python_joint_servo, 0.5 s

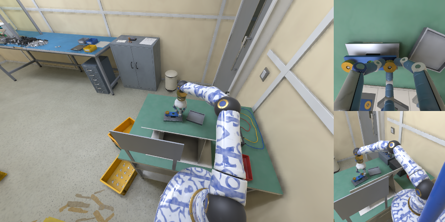R joints 7 67 52 67 -51 69 157, 622 189 68, 0 0 -100, -39 -92 0, 24, tips 0 -19 146, 18 10 147, -18 10 146. Torso joints 594. Base. Head 11 49. Camera 17 167 766, 65 13 -75, 20 -98 0
arm.servo_j([0.115, 1.167, 0.907, 1.161, -0.887, 1.196, 2.737])
arm.gripper.move(0.024)
arm.move_thumb(0.000, -0.019, 0.146)
arm.move_index(0.018, 0.010, 0.147)
arm.move_middle(-0.018, 0.010, 0.146)
torso.move(0.594)
base.move(0.000, 0.000, 0.000)
head.move(0.200, 0.849)

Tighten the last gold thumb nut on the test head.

arm.servo_j([0.145, 1.207, 0.994, 1.158, -0.972, 1.240, 2.175])
arm.gripper.move(0.032)
arm.move_thumb(0.000, -0.025, 0.147)
arm.move_index(0.022, 0.012, 0.147)
arm.move_middle(-0.022, 0.013, 0.147)
